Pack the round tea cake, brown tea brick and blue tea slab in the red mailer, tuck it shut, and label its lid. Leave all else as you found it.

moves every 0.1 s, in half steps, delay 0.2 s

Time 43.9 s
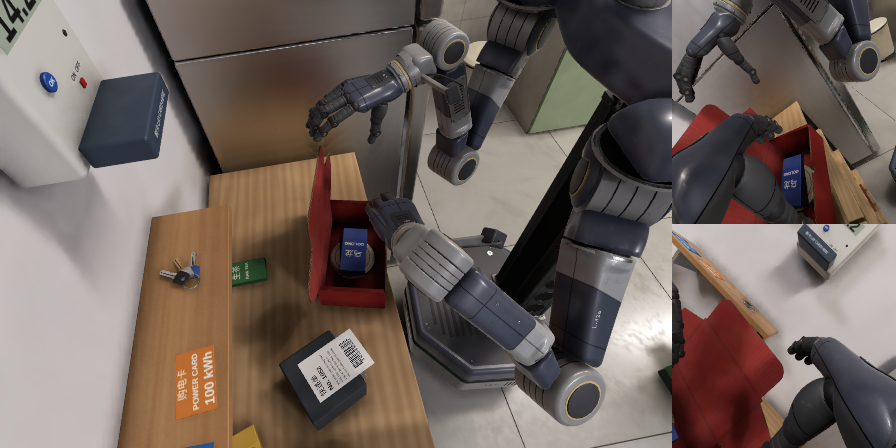C554 R498623385451586485423449461096t515479618i521614619m504615621r487615617l472610598e561666407 L523648344496598519517520403096t516516621i521391622m504390623r487390620l472392600e576654281

R517500568494524497500 L545568558480528501500e485508518
R514500539496514499500 L530570539488518500500e508516515
L513568520494508501500
R502500500 L494550513498496502500
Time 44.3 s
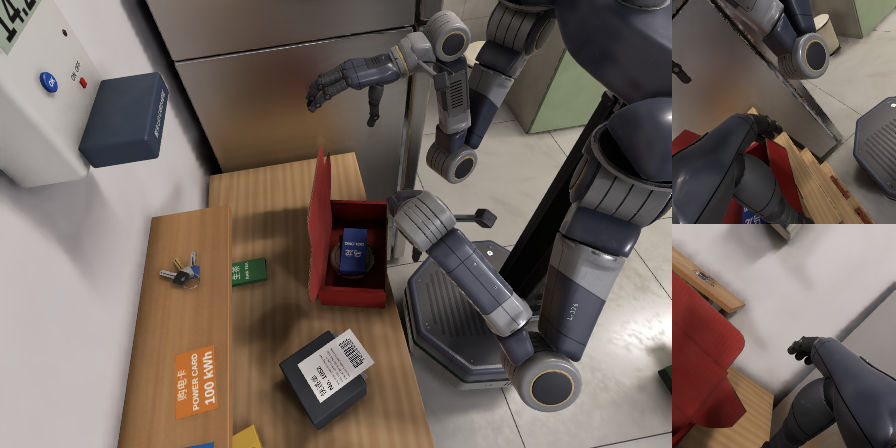C554 R498623402450586491415450483096t515479618i521614619m504615621r487615617l472610598e561667409 L533664357500600503495503400096t516516621i521391622m504390623r487390620l472392600e572657286

L478528513500488500500
L466510519502482500500
L460502522502480500500l499498499
L458500521500478500500l499500500
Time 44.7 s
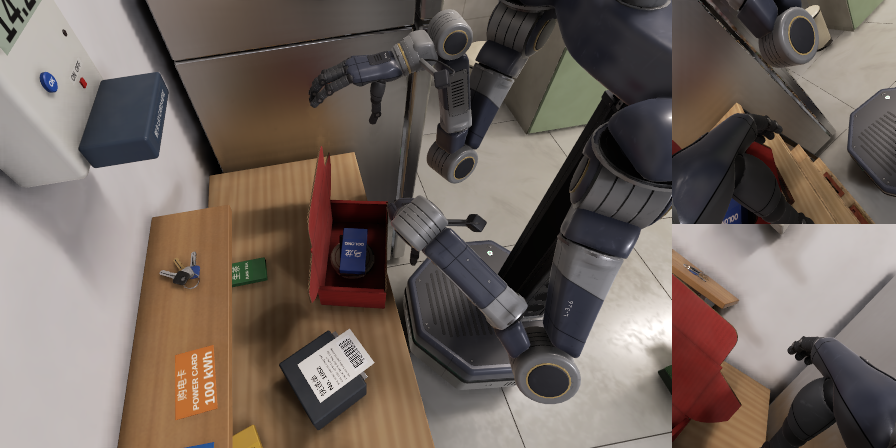C554 R499623403450586491415449485096t515479618i521614619m504615621r487615617l472610598e561667410 L532675361500600500496500400096t516516621i521391622m504390623r487390620l472392600e576661289

L464494520500480500500l499498499
L493474515500488500500l500500499
L519454507l499500500
L520442503l500501500
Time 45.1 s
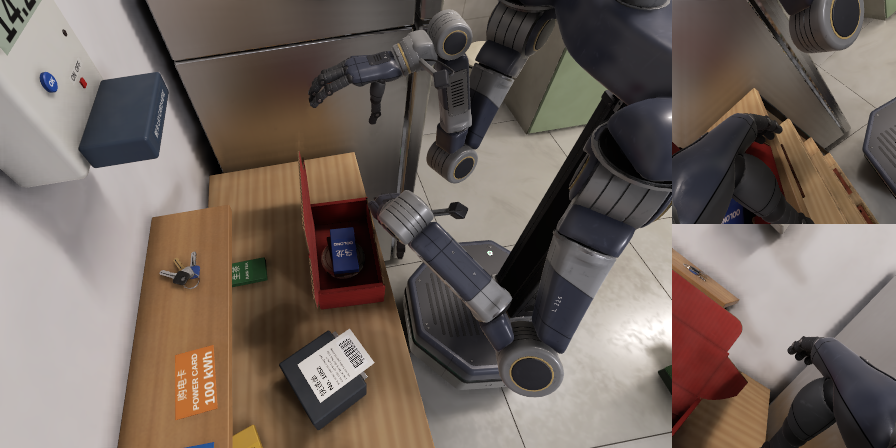C554 R498624403450586492415449485096t515479618i521614619m504615621r487615617l472610598e561667410 L523675366501600500512500401096t516516621i521391622m504390623r487390620l472392600e570660291

L510444502
L502464500
hold
hold
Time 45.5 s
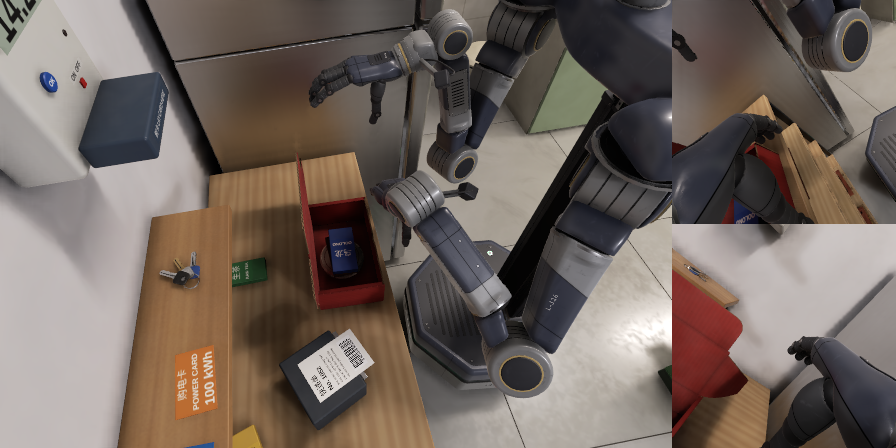C554 R499623403450586491415449485096t515479618i521614619m504615621r487615617l472610598e561667410 L526664367500600500514500401096t516516621i521391622m504390623r487390620l472393600e564657290

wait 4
L502500500
hold
L502500500
hold
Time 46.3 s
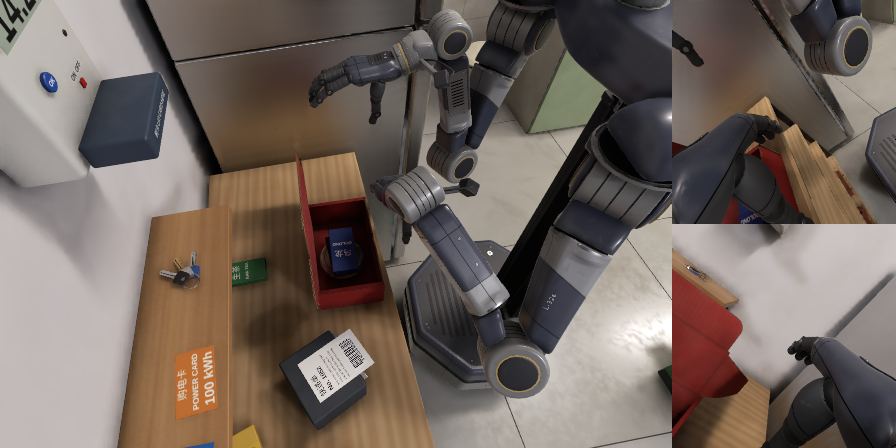C554 R498624403450586491415449485096t515479618i521614619m504615621r487615617l472610598e561667410 L526663366500600500514500401096t516516621i521391622m504390623r487390620l472392599e563656290

hold
B497505498
B492514495
B487525492
B483534490
B479542488
